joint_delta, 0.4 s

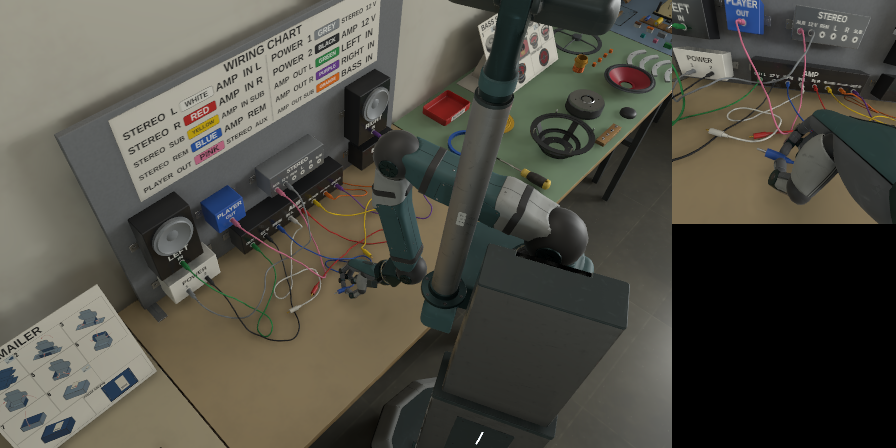R joints -83 72 125 -65 47, 76 434 38, -40 37 -84, 68 74 0, 1, tips 18 33 107, 19 54 108, 6 44 63. Torso joints 803. Base. Camera -711 147 1326, 60 23 -77, 36 -93 0

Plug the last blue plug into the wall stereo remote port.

R501486512502500499t500503498i501494497m500500500 B500500500
